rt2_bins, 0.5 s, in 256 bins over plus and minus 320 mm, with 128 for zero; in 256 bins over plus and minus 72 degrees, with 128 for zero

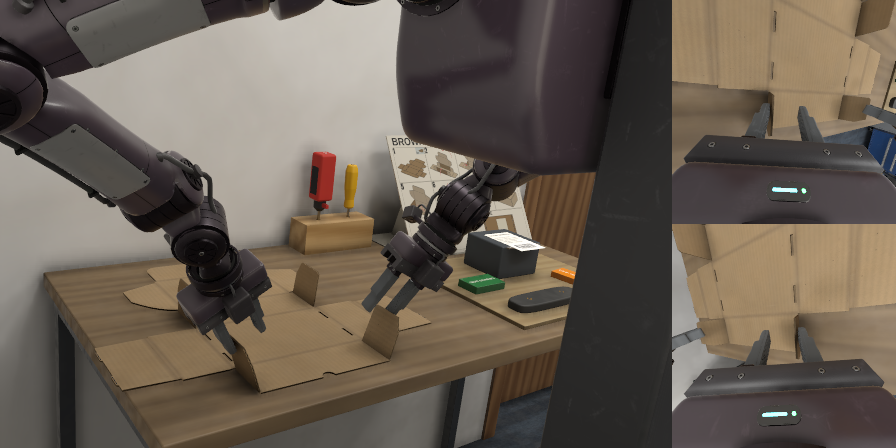R 384 -116 71, 26 46 -85, 0 -88 -48, 40. L 386 127 71, 26 -47 -84, 0 -87 48, 40. Base. Camera -374 542 487, 78 -57 -27, -56 -82 10

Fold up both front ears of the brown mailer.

0 128 148 119 130 128 128 163 128 108 119 127 128 128 162 128 128 128
